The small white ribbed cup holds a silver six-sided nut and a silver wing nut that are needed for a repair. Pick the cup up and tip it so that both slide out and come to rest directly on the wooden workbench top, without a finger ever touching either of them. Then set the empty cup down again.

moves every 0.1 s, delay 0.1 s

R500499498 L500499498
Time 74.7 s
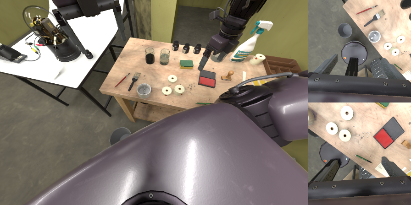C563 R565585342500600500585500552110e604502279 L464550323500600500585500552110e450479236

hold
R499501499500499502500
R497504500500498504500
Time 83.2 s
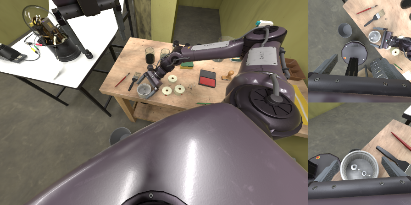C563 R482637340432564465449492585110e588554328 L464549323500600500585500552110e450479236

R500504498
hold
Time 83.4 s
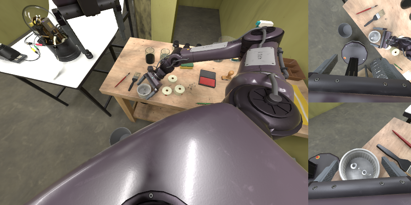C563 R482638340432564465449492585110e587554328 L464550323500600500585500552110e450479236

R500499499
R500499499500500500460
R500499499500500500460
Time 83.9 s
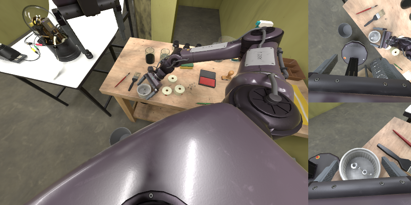C563 R482639340432564465449492586110e587555328 L464549323500600500585500552110e450479236

R500499499501500500460
R500499499501500500460
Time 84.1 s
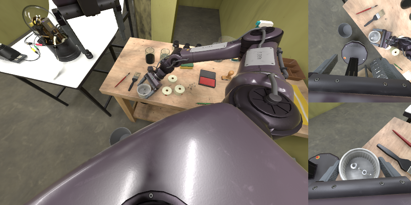C563 R482639340432564465449492585089e587555328 L464549323500600500585500552110e450479236

R500499499500500500490
R500499499500500500490
R500498498500500500490
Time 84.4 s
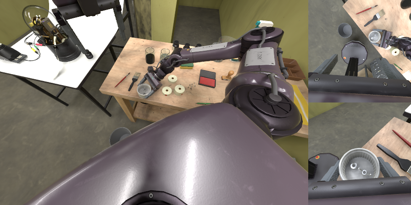C563 R482639340432564465449492586088e587555328 L464549323500600500585500552110e450479236

R500492498
R500484499
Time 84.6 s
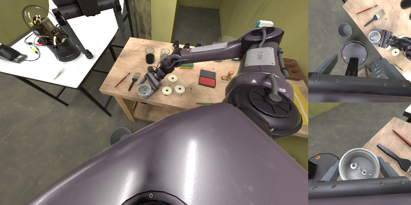C563 R482638339432564465449493586088e587555328 L464550323500600500585500552110e450479236

R500478499
R500476498
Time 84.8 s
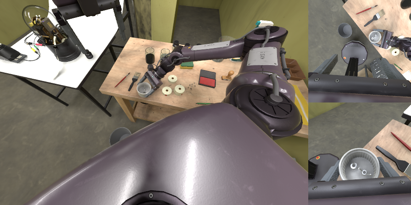C563 R482634340432564465449492586088e588554327 L464550323500600500585500552110e450479236

R499484498
R499494499
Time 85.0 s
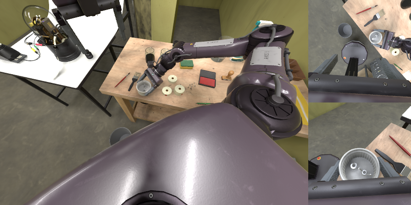C563 R482630340432564465449492586088e590552327 L464549323500600500585500552110e450479236

hold
R500499499
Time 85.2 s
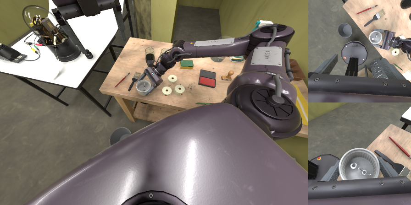C563 R482629340432564465449492586088e590552327 L464549323500600500585500552110e450479236

R500499498501499500500
R500497498503497500500
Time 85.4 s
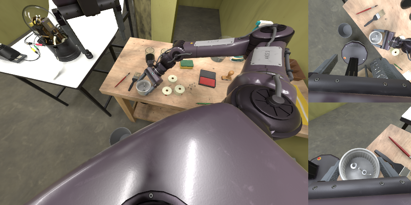C563 R482629340432564465449492585088e590552326 L464550323500600500585500552110e450479236

R501496499505494500500
R502497500507491500500
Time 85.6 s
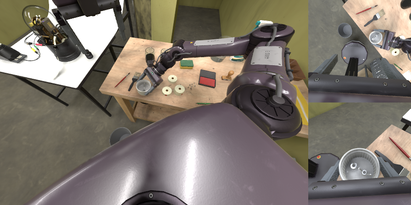C563 R482629340433565464446490583088e590552327 L464550323500600500585500552110e450479236

R502497502509488500500
R503496505511487500500
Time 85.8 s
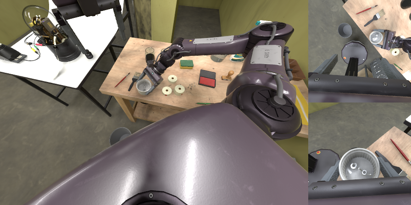C563 R483628340437568463437483576088e588551328 L464549323500600500585500552110e450479236

R504496506512486500500
R504496508512485501500e488490507
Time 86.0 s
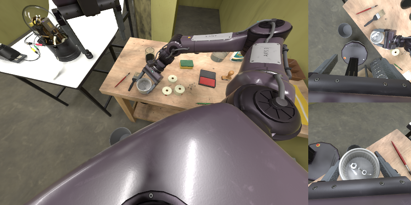C563 R484628341440570463432478570088e587550329 L464550323500600500585500552110e450479236

R504496510512485501500e487489507
R505497513512486501500
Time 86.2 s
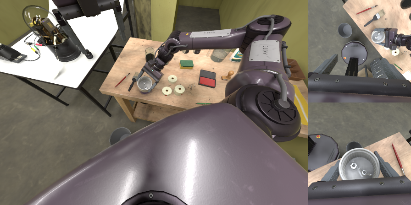C563 R485628344443573462424472559088e585548330 L464550323500600500585500552110e450479236

R505497514512486501500
R505497515512486501500
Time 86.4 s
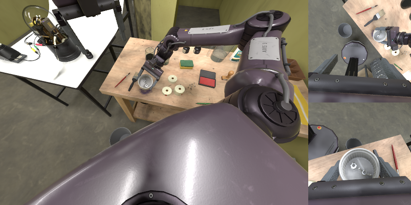C563 R486627347447576463419466548088e583546331 L464550323500600500585500552110e450479236

R505497515513486501500
R505497516513487501500
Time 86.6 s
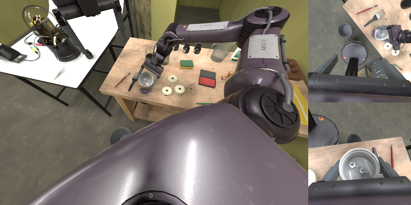C563 R487627351450579465414462535088e581544332 L464550323500600500585500552110e450479236

R504497518512487502500
R504498518512486502500
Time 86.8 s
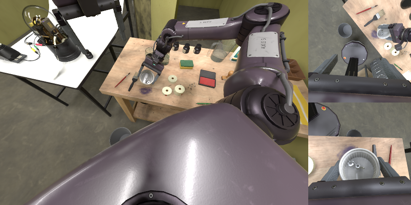C563 R488626355453582468412458522088e579542333 L465550323500600500585500552110e450479236

R503497518513486502500
R503497518513487502500
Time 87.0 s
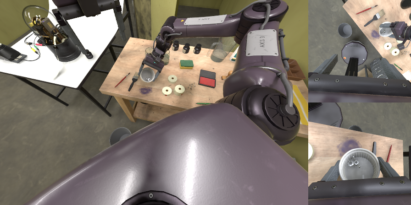C563 R489626359455584470411455508088e577541334 L465550323500600500585500552110e450479236

R503497517513487503500
R503498516513487503500
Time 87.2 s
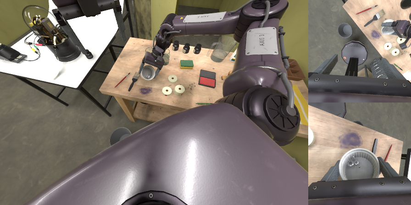C563 R490626363456586474412453495088e576540334 L465550323500600500585500552110e450479236

R502498516513487503500
R501498514513487504500
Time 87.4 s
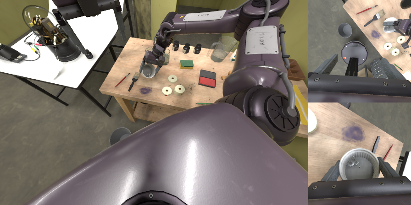C563 R490626367456587478414452481088e575539334 L465550323500600500585500552110e450479236

R502499513513487504500
R502499512513487505500
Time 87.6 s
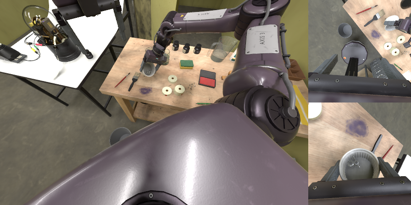C563 R491626371456588482418452468088e575538334 L465550323500600500585500552110e450479236

R501500510513487505500
R501502508513488505500
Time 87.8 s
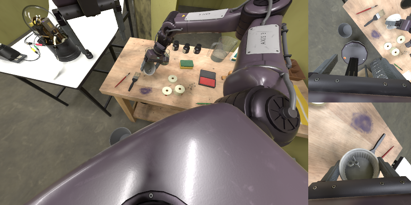C563 R491626374454588486424453455088e576538334 L465550323500600500585500552110e450479236

R502502507513488506500
R502503504512488506500e509509497
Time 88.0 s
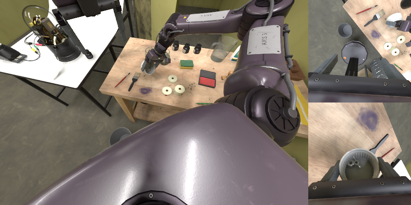C563 R491627376452587490431455443088e577538333 L465550323500600500585500552110e450479236

R502505502512488507500e511513496
R502505501513488508500e511511495
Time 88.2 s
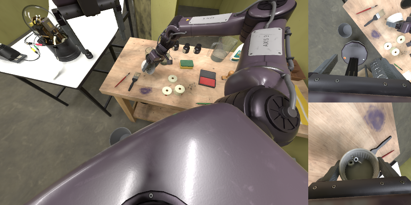C563 R492628377448585494439458433088e579539332 L465549323500600500585500552110e450479236

R502504499512489509500e514509494
R502503498512491510500
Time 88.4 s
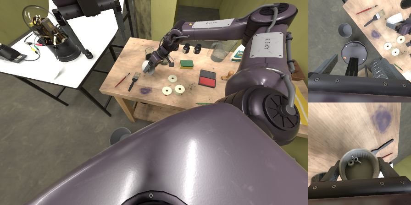C563 R492630377443582497448461424088e583542331 L464550323500600500585500552110e450480235

R503504496511493511500
R503503496509496512500
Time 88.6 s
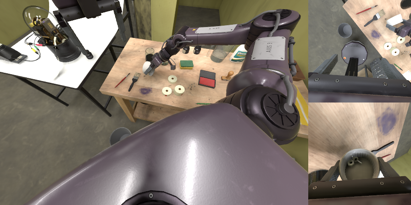C563 R493632377435576501458465416088e588546328 L464550323500600500585500552110e450479236

R504502496508499513500
R503501497507500513500
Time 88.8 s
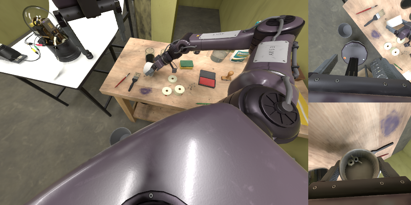C563 R493632376430571503462466414088e590547326 L464550323500600500585500552110e450479236

R502500497506500512500
R501498498506500512500
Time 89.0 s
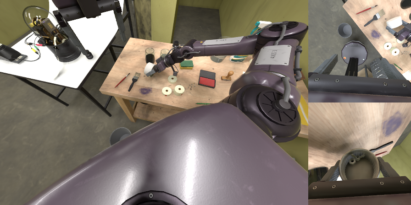C563 R494633376423564507465467412088e594549324 L464550323500600500585500552110e449479236

R500497499507500512500
R500497499507500512500
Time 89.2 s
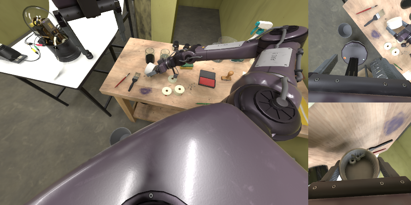C563 R494633376417554510468469410088e597552321 L464550323500600500585500552110e450479236

R499497499506500511500
R499496499506500511500
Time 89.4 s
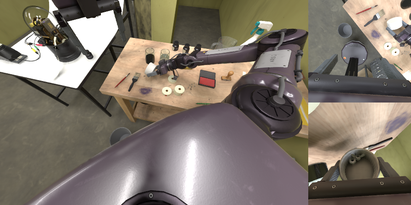C563 R494633376413548512470470409088e597552321 L464550323500600500585500552110e450479236

R498495499506500512500
R498495500506500512500
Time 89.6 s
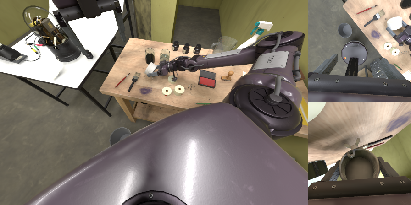C563 R494632376410540514473472408088e597554321 L464550323500600500585500552110e449479236

R497494500506500511500
R497494499506500509500
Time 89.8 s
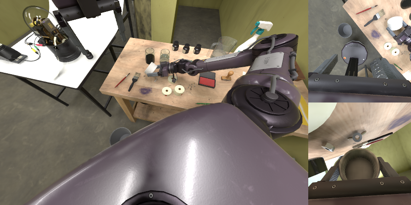C563 R493631377406532516475474407088e596556321 L464550323500600500585500552110e449479236

R498496499504500507500
R499497499502500504500
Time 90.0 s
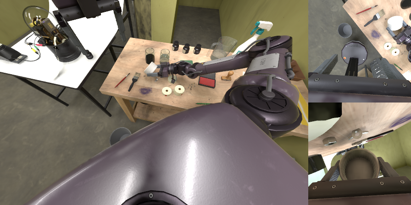C563 R493630377405525517477476406088e595558322 L464550323500600500585500552110e450479236

hold
hold
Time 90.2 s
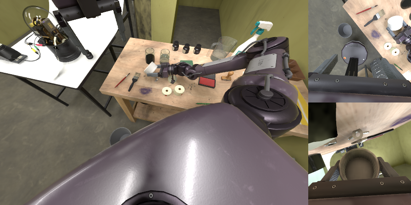C563 R493630377404523517478476405088e595559322 L464550323500600500585500552110e450479236

hold
R500496498496502500500
R500494499492504499500
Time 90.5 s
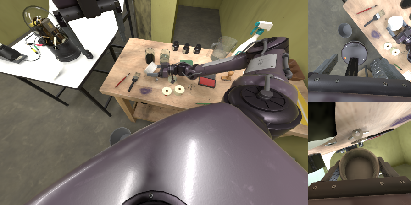C563 R493630377404523517478476406088e595559322 L464550323500600500585500552110e450479236

R501493499489505498500
R501492498486506497500
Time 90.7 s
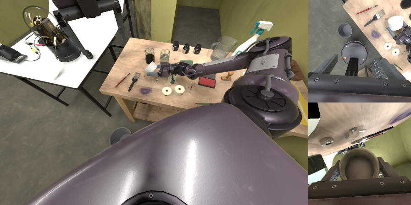C563 R493629377405525519474469409088e597557320 L464550323500600500585500552110e450479236

R500493498484506497500
R500493498484507497500
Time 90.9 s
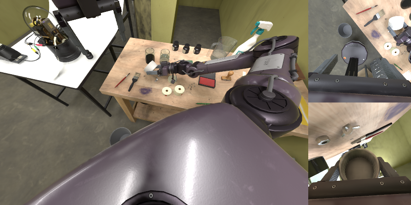C563 R493628377406529520470461413088e598556320 L464550323500600500585500552110e450479236

R500494497483507496500
R499495495483507496500
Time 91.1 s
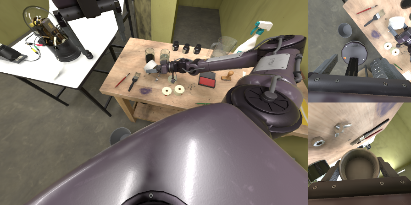C563 R493627377408533521464451420088e600555318 L464550323500600500585500552110e449479236

R498496493483507497500
R498496491483507497500
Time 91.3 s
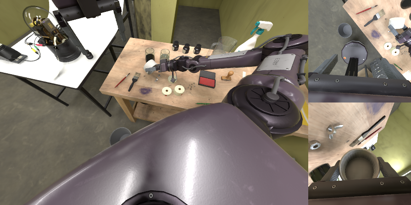C563 R493626376410539521458442430088e601554317 L464550323500600500585500552110e450479236

R498495490484507497500
R497496489484507497500
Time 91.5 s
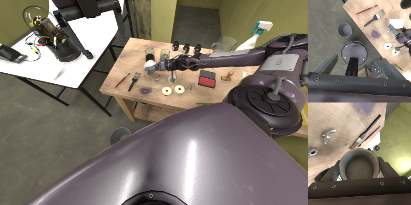C563 R493625374413544520453435441088e602553316 L464550323500600500585500552110e450479236

R497497488483507497500
R496497487483507497500
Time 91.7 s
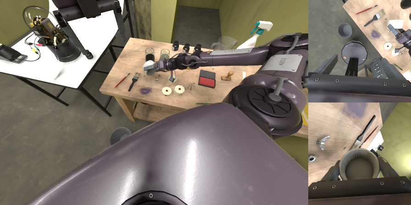C563 R492625372415550519448428455088e602552315 L464550323500600500585500552110e450479236

R496498486483507496500
R495499485483507496500
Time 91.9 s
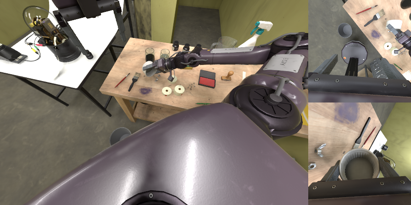C563 R491625370417553517444425465088e603552315 L464550323500600500585500552110e450479236

R495499484483507497500
R495499484483507497500
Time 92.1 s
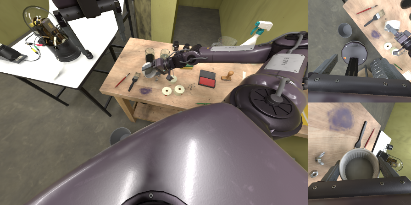C563 R490625366420559513440422482088e602552316 L464550323500600500585500552110e450479236

R495499483484506497500
R495500483484506497500
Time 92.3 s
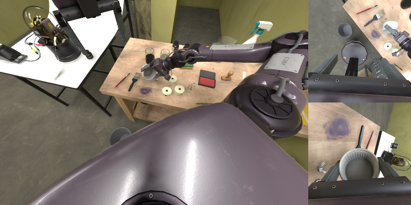C563 R489625364422561510438422492088e602551316 L464550323500600500585500552110e450479236

R495500483483507497500
R495499482483507496500e493496508 Le501502503
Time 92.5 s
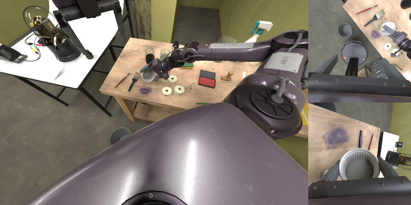C563 R488625360424564506436423505088e601551317 L464550323500600500585500552110e450479236

R495499482483507496500
R495499484483507497500
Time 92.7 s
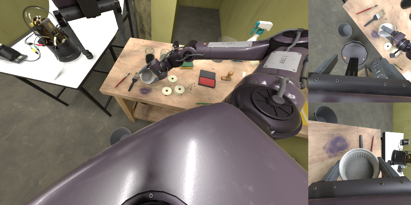C563 R487625356426567501434427519088e600551319 L464550323500600500585500552110e450479236

R495500483483507497500
R495500484483507497500
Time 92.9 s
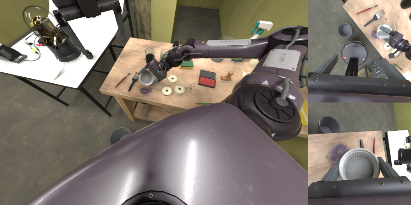C563 R486625352428569495434434535088e598550320 L464550323500600500585500552110e450479236

R495501485483507497500
R496501485483507497500
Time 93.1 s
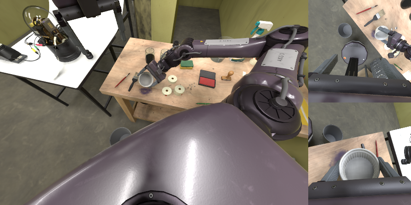C563 R485626350429570491434439545088e597550321 L464550323500600500585500552110e450479236

R497503486483507496500
R496506487483507496500
